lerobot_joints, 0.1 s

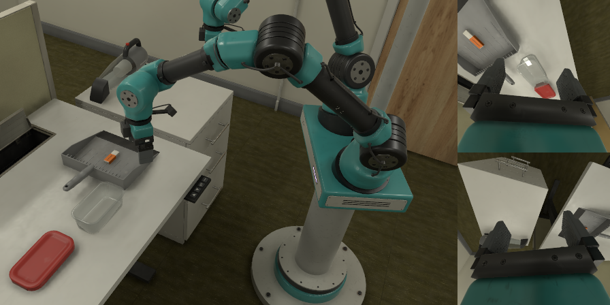R joints -15 21 118 -26 50 34, 524 -206 1022, 0 0 -100, 0 100 0, 94. L joints -8 45 85 -24 56 47, 712 224 945, 0 0 -100, -42 91 0, 94. Camera 534 1152 1752, -6 -75 -65, -100 0 9
{"right_j1.pos": -15.3, "right_j2.pos": 21.3, "right_j3.pos": 117.7, "right_j4.pos": -25.8, "right_j5.pos": 49.5, "right_j6.pos": 33.7, "right_grip.pos": 100, "left_j1.pos": -7.7, "left_j2.pos": 44.8, "left_j3.pos": 84.6, "left_j4.pos": -24.1, "left_j5.pos": 55.8, "left_j6.pos": 47.2, "left_grip.pos": 100}

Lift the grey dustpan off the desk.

{"right_j1.pos": -15.3, "right_j2.pos": 21.3, "right_j3.pos": 117.7, "right_j4.pos": -25.8, "right_j5.pos": 49.5, "right_j6.pos": 33.6, "right_grip.pos": 100, "left_j1.pos": -8.2, "left_j2.pos": 47.8, "left_j3.pos": 82.3, "left_j4.pos": -24.3, "left_j5.pos": 55.3, "left_j6.pos": 56.5, "left_grip.pos": 100}
